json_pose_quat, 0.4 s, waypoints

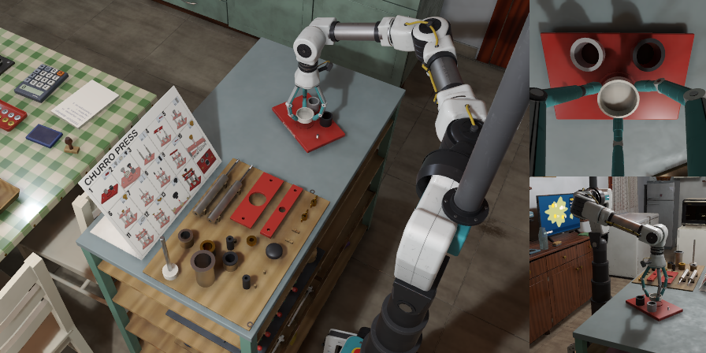R 555 -490 56, -1 0 -100, -50 86 0, 53, tips 0 -32 199, 29 16 199, -28 17 199. Base. Camera -22 767 1461, 31 -54 -78, -87 -50 0
{"arm": {"position": [0.555, -0.490, 0.056], "rotation": [0.004, 0.261, -0.965, -0.001], "gripper": 0.053, "thumb": [0.000, -0.032, 0.199], "index": [0.029, 0.016, 0.199], "middle": [-0.028, 0.017, 0.199]}, "base": [0.000, 0.000, 0.000]}

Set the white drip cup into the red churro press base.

{"arm": {"position": [0.554, -0.491, 0.055], "rotation": [0.004, 0.257, -0.967, 0.000], "gripper": 0.038, "thumb": [0.000, -0.016, 0.195], "index": [0.009, 0.003, 0.193], "middle": [-0.009, 0.004, 0.193]}}
